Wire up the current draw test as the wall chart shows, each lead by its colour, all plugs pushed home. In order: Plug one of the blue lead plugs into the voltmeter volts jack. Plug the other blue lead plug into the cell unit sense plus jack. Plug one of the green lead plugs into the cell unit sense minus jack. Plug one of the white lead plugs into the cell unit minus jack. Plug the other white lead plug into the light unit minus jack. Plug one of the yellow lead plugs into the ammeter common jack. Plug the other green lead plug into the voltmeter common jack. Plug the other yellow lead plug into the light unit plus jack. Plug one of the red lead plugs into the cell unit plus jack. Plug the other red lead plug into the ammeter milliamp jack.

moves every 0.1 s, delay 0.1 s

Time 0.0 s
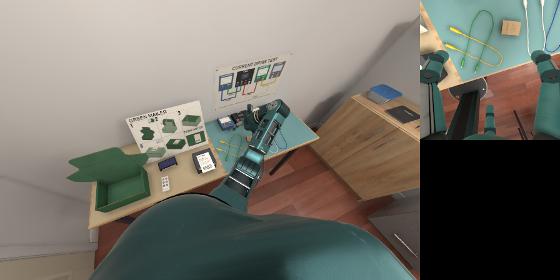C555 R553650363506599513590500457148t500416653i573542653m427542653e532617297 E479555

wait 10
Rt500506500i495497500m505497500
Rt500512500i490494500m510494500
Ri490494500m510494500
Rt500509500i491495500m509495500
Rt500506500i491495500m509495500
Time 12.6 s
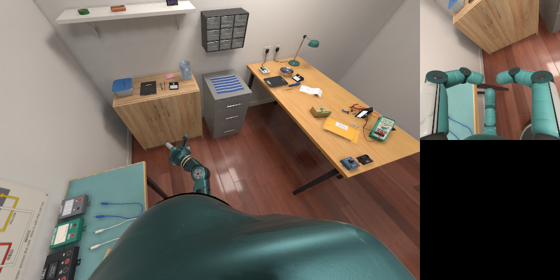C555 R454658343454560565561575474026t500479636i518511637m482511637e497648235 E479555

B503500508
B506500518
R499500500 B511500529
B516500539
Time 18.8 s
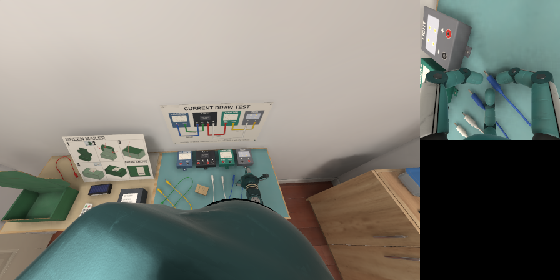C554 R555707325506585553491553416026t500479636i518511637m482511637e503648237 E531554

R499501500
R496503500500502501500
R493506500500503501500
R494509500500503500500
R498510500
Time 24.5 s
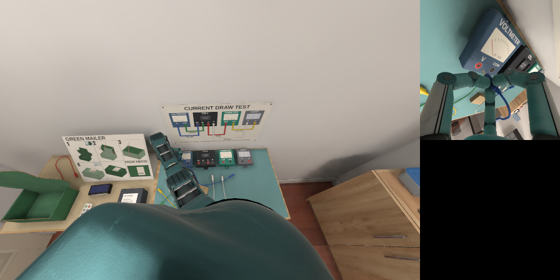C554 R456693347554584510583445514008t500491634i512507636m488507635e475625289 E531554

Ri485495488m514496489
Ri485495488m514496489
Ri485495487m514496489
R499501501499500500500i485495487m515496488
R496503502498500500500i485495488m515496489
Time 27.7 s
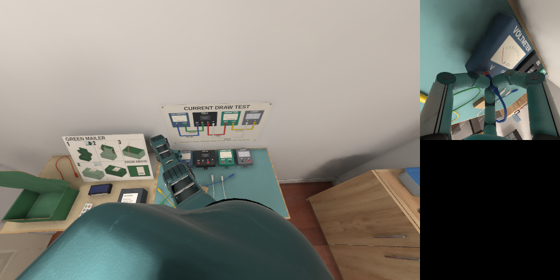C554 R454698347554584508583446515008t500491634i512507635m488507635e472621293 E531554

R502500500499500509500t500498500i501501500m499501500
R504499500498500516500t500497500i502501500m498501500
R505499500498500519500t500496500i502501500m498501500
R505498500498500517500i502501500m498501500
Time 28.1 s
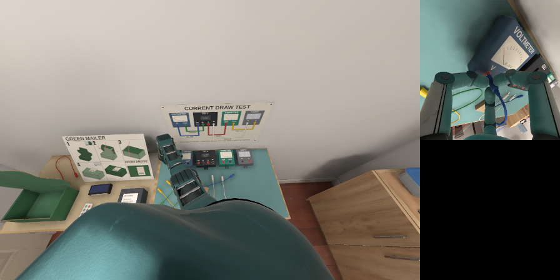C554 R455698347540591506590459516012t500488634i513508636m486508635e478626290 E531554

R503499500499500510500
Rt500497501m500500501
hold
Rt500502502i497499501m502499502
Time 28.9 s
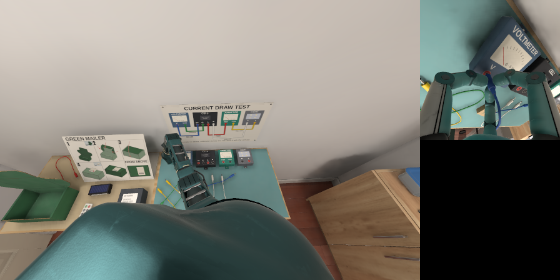C554 R455698347529596505594471517011t500487637i512507637m488507637e484630288 E531554

Rt500501499i497498498m502499498
Rt500508493i488493490m511493490
Rt500514490i482489484m517490484
R500501501
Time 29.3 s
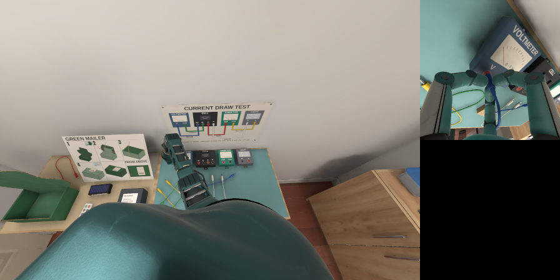C554 R455698347529596505594471517008t500488636i511506636m489506636e484630288 E531554

R501504501t500515489i481489483m518490484
R502508500t500516488i479488481m520489482
R503512500t500518486i477487478m522487479
R503514500
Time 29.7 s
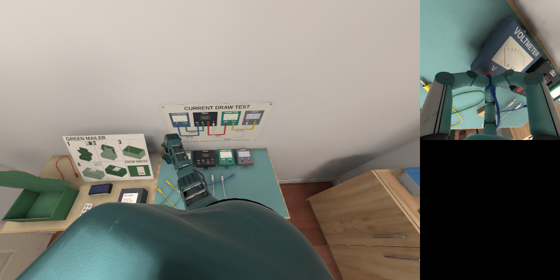C554 R454699348528596506594471516007t500489635i511506636m490506635e483630289 E531554

R503515500
R503516500
hold
R503512500
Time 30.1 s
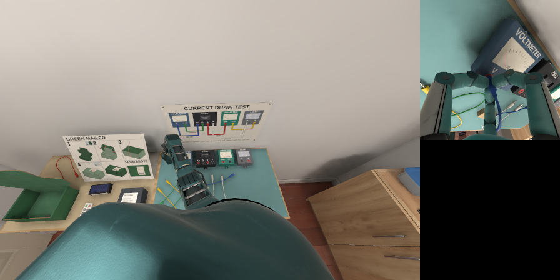C554 R454701348528596506594471516007t500489634i511506636m489506635e483629290 E531554

R503504500
R503500500
R503498500
R503497500
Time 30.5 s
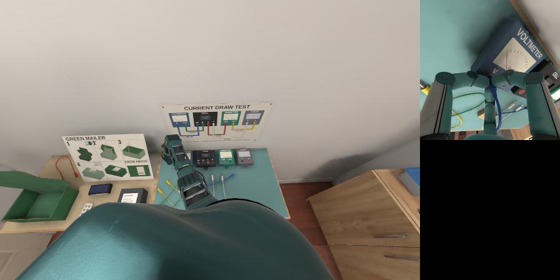C554 R455701347528596505594471517007t500490634i511506636m489506636e484629288 E531554

hold
hold
R503501500
R503505500
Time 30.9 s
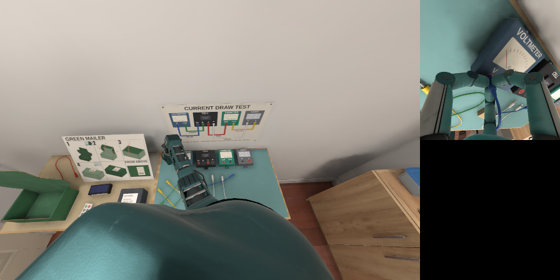C554 R455700347528596505594471517007t500489635i511506636m489506636e484630288 E531554

R503508500
R503510500
hold
R503510500
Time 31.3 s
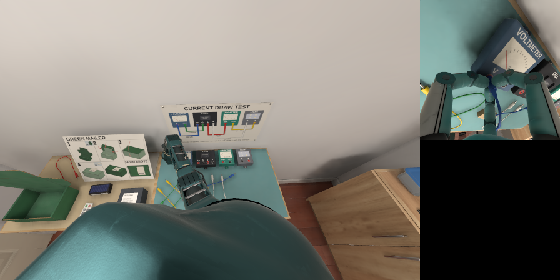C554 R454701348528596506594471516007t500490634i511506636m489506636e483629290 E531554

hold
hold
R503505500
R503501500
R503500500
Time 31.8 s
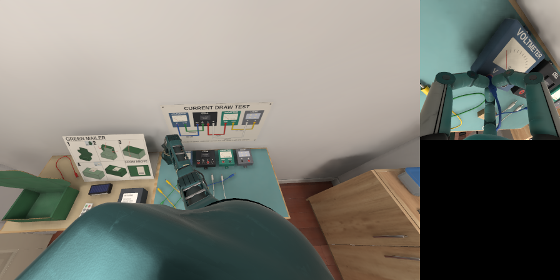C554 R454701348528596506594471517007t500490634i511506636m489506636e483629289 E531554

hold
hold
Rt500517488
Rt500512492i482490484m517490484
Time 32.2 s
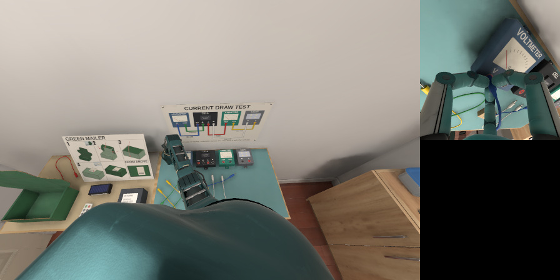C554 R455701347528596505594471517007t500490635i511506636m489506636e484630288 E531554

Rt500502498i494496494m506496494
Rt500495501i502501499m497502499
Rt500494501i504502500m496502500
Rt500493502i504502500m496503500
Rt500496501i504502501m497502501
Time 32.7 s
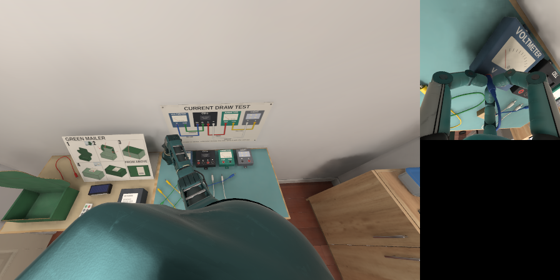C554 R455701347529596505594471517014t500485636i513508636m487508636e484630288 E531554

Rt500499501i501501501m499501501
R500498500t500498500i502501500m498501500
R500486500t500492500i507504500m493504500
R500473500t500487500i511507500m489507500
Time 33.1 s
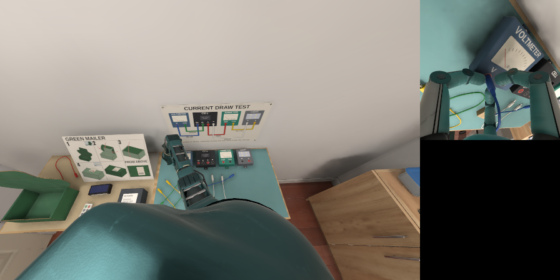C554 R455700347529596505594471517020t500482636i516509636m484509636e484630288 E531554

R500459501t500486502i512507502m487507502
R504451502501501501500
R520453504504505501500
R539465503507508501500
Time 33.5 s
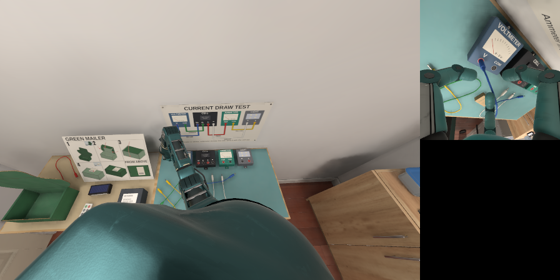C554 R456682348528596507595472515048t500467638i528516638m472516638e485630287 E531554

R554486502509511500500
R562505500509513499500
R564516498507514498500
R563519495507513497500t500504498i498499498m502499498
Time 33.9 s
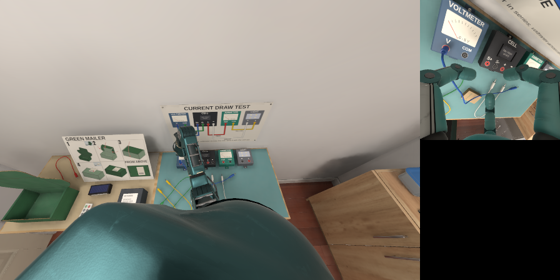C554 R482679348530594514596471493050t500466638i528516638m471517638e497639278 E531554

R561521491508513497500t500509498i493496498m507496498
R560522487509512498500t500512498i490494498m510494498
R559521484510511498500t500501498i498499498m503498498
R557519482509511497500t500509495i488493493m513493493
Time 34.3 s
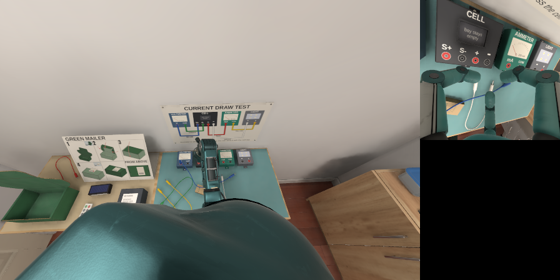C554 R505687344534592519592471475034t500476636i522513636m478513636e504644267 E531554

R553516480509510497500t500503500i497498500m503498500
R547513480509510497500t500505499i495497498m505497498
R540514481509509497500t500508496i490494494m510494494
R533516484508508497500t500498501i501501502m499501502
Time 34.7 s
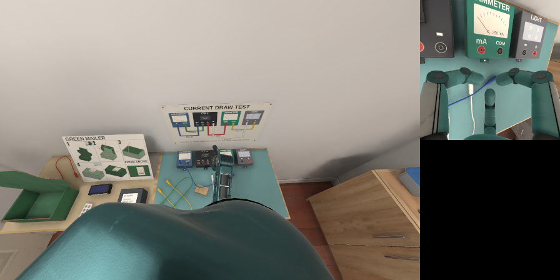C554 R528694336541587526586472457019t500481634i515509633m485509633e508648248 E531554

R523521488506506498500t500503500i495497499m505497499
R514524492503504499500t500495505i507504506m493504506
R507524495502502499500t500498502
R503519497t500497502
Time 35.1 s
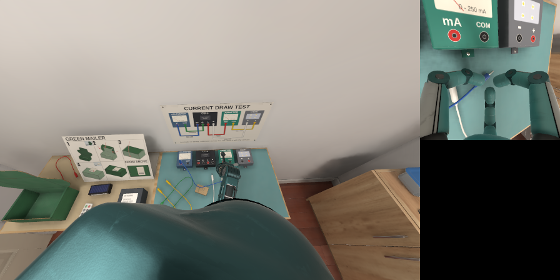C554 R535702332544585528582474450018t500481635i514508634m486508634e507648243 E531554

R501511499
hold
hold
hold
R500504498500501500500
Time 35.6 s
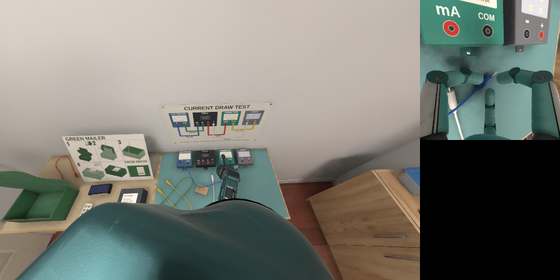C554 R535706331545585529582474450026t500479637i518511637m482511636e507648242 E531554

R501509496500502500500
R501512496
R500511498
R500510499
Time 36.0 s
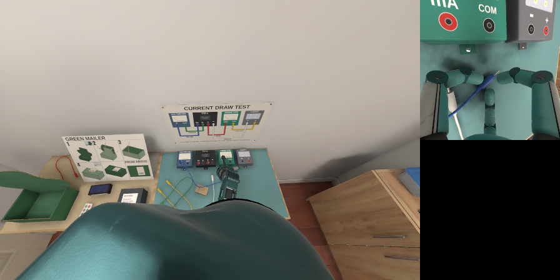C554 R536709330545585528581474448026t500479637i518511637m482511636e507648242 E531554

R500508500
R500509500t500506500i496497500m504498500
Rm503498501
hold
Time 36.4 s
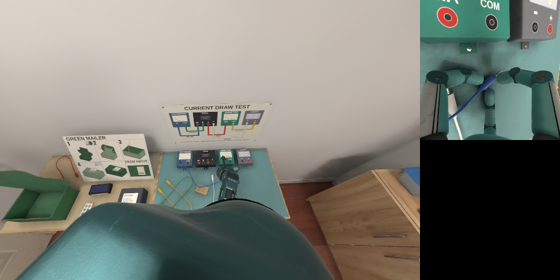C554 R536710331545585528581473448025t500480636i518510637m482510636e508648243 E531554

R500508501t500504500i495497500m503498501
Rm503498501
Rt500503501i495497500
Rt500504501i500500499m503498501
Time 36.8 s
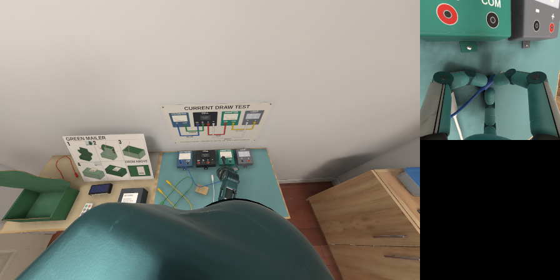C554 R536710331545585527581473449015t500486636i513507637m484509636e508648243 E531554

Rt500499500m503498501
Rt500501498i497498498m501499499
Rt500503497i494497497m504498497
R500506501m504498497
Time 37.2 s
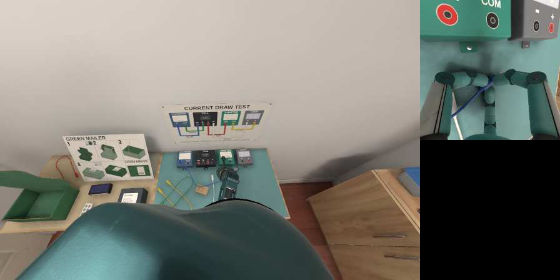C554 R536711331545585527581473449012t500487636i512507636m487508636e507648243 E531554

R500504501t500504497i495497497m505497497
R500501501t500505497i495497498m506497497
R500499501m507496496
R500496501t500506496m508495495
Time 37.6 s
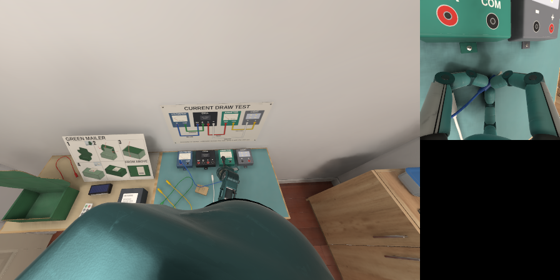C554 R536710330545585527581473449009t500488636i508505633m486508635e507648243 E531554

R500492500
R500487499t500506495m509494494
R500483499m509494493
R500486500i499500501m508494493
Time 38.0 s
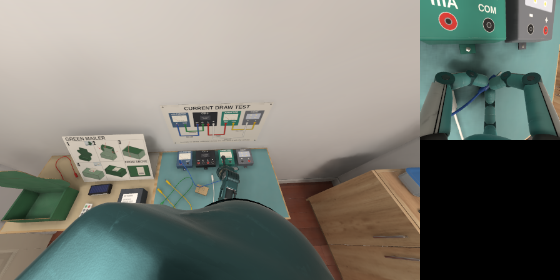C554 R536706330545585528581474448007t500488636i506504632m486508636e507648241 E531554

R500493500m508494493
hold
Rm508494493
Rm508493493
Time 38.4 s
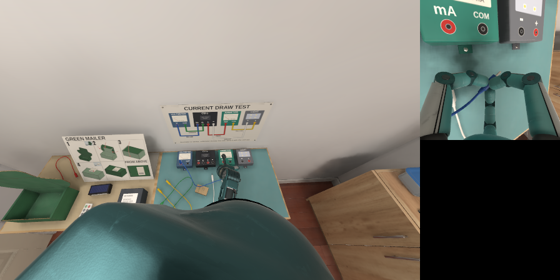C554 R536703330545585528581474448007t500488636i506504633m486508636e507648241 E531554

Rt500507495m508493493
Ri500500502m508493493
Rm508493492
R500496501m508493492
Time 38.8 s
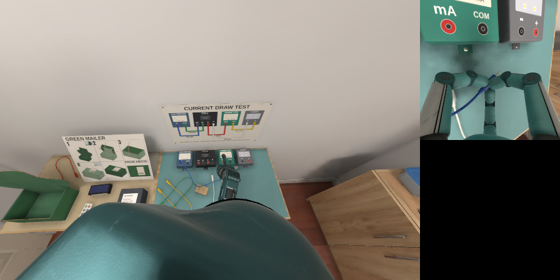C554 R536704330545585528581474448007t500488636i506504633m486508636e507648241 E531554

R499482503500501501500m508492492
R494470505499502505500m508492492
R485468510498505514500i500501502m508492492
R475474515497508523500t500507494i499500501m509491491
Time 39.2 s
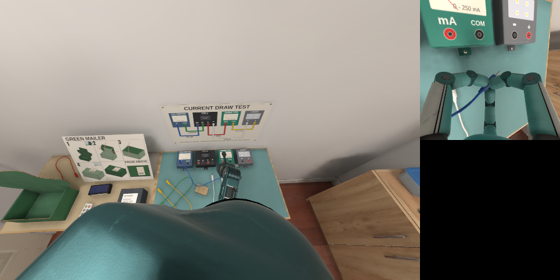C554 R534697331543586527581476447007t500488636i506504633m486508636e507648242 E531554

R465483519496510528500t500508493i498499500m510490489
R458490520496511531500t500509492i497499499m512490488
R454493519495512532500i497499500m512489488
R454492517494512532500i497499500m512489488
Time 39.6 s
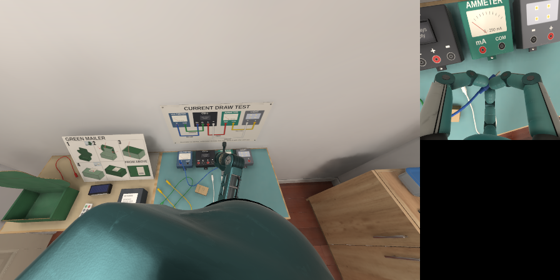C554 R517689339506598518576507435007t500488636i506504633m486508636e511647255 E531554

R455492516493511531500m512489488
R456494516493510531500i498499501m512489488
R459495514493510529500t499510492m512489487
R463495511494510526500i498500501m512489487
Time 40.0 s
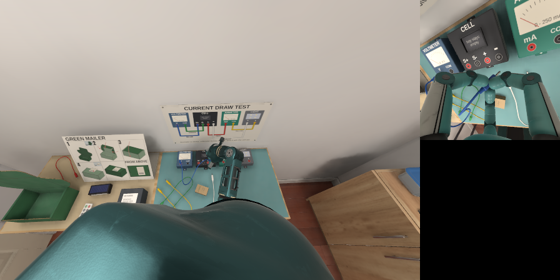C554 R500686345470595511559527424007t500488636i506504633m486508636e512645262 E531554

R469495508494509523500m512489487
R475499505494508520500m512489487
R482510503495507515500t499508493i501501503m510490489
R488520502496505511500t499507494i502502503m508491491
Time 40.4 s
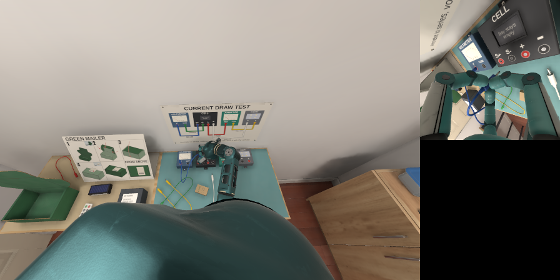C554 R486684348441580508537536415007t500488637i506504633m486508636e512645264 E531554

R494523501497503506500m509491490
R498519500m509491490
R500511499m509491491
Ri499500501m509491491
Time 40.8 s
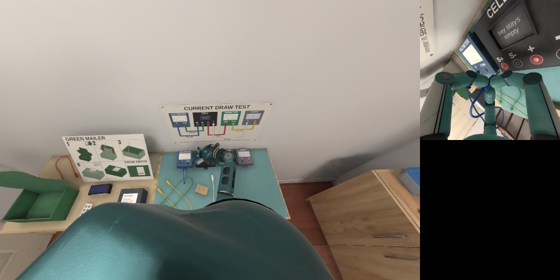C554 R482692349434574507529535411008t500488636i509505635m487508635e512644265 E531554

Rm509491491
Rm509491491
Ri499500500m509491491
Ri499500500m509491491
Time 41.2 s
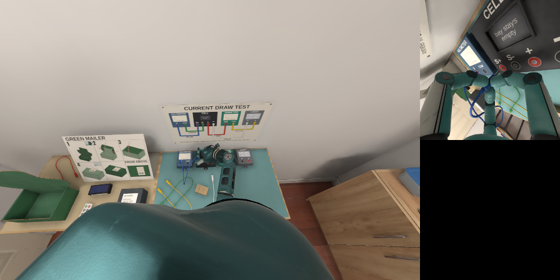C554 R482693349434574508529535411009t500488636i509505636m486508635e512644265 E531554

Ri499500500m509491491
Ri499500500m509491491
Ri499500500m509491491
Ri499500500m509491491
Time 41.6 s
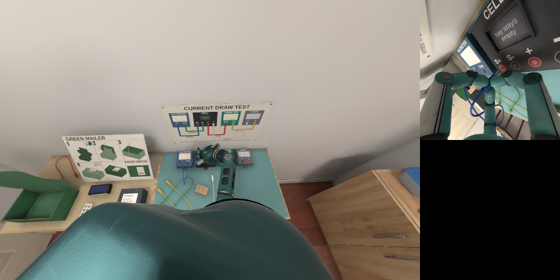C554 R482693349434575508529535411009t500488636i509505635m486508635e512644265 E531554

Ri499500500m509491491
R501501501i499500500m509491491
R506503502499500500500i499500500m509491491
R508505502i499500500m509491491
R503505500499500501500i499500500m509491491
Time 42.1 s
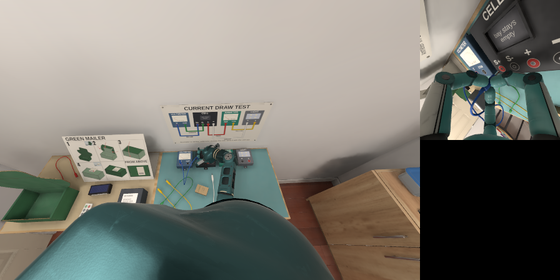C554 R483694349434575507529535411009t500488636i509505635m486508635e512644266 E531554

R497504498i499500500m509491491
R495504497i499500500m509491491
R495504497i499500500m509491491
R497504498i499500500m509491491
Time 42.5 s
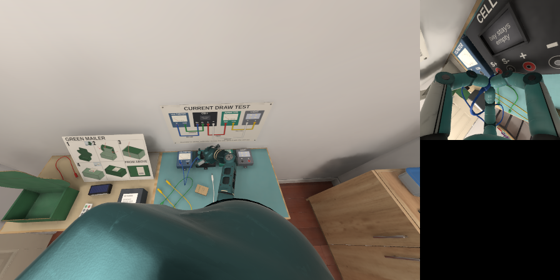C554 R483695349433574507529535411009t500488636i509505635m486508635e512644266 E531554

R499504499i498500500m509490491
Rt499508493i497499499m510490489
R500501500t499510493i495498498m511489489
Rt499510492m512489488
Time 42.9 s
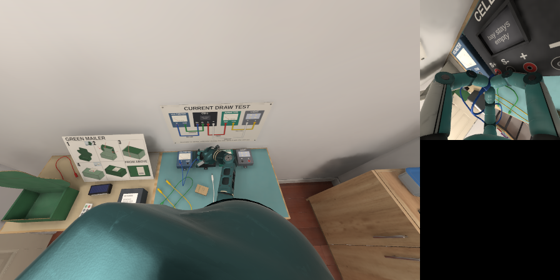C554 R482697348433574507529535411009t500488636i509505635m487508635e512644266 E531554

Ri495498498m512489489
R500501500t499512490i492496495m514487485
R501502500t499513490i491496495m515487485
R502503500t499513490i491496495m515487485
R502505500t499513490m515487485
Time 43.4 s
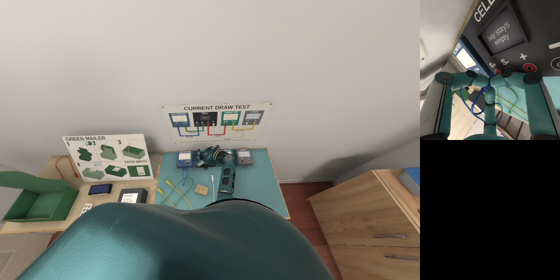C554 R482697349433574507529535411008t500488636i508505634m487508635e512644266 E531554

R501506500i493497496m515487484
R501507500i494497497m515486484
R500506500t499513490i494498498m515486484
Rt499513489i495498499m515486484
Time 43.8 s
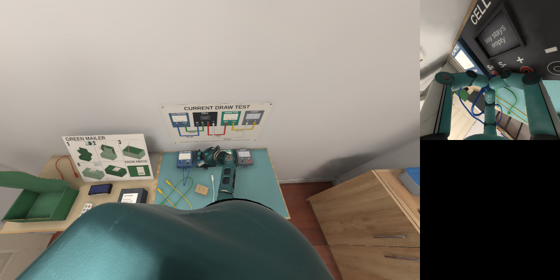C554 R483698349433574507529535411007t500488636i507504633m487508635e513644267 E531554

Rt499513489i496498500m515486484
Rm515486484
Ri496499500m515486483
Ri497499500m515486483
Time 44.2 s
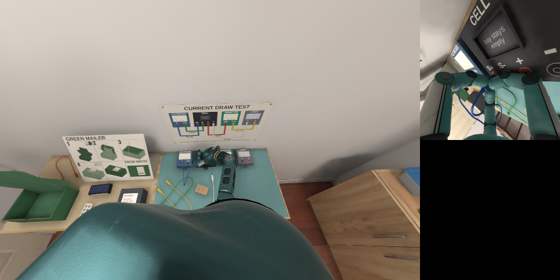C554 R483698349433574507529535411007t500488636i506503633m487508635e513644268 E531554

Rt499513490m515486484
Rt499513490i497499501m515486484
Rt500508493i498500500m511491490
R500501500t500502498i499500500m503497498
R500500500499500497500t500499500i501500500m499500500
R498499500496499489500t500498500i501501500m499501500
R497499499494499482500t500498500i503501500m498501500
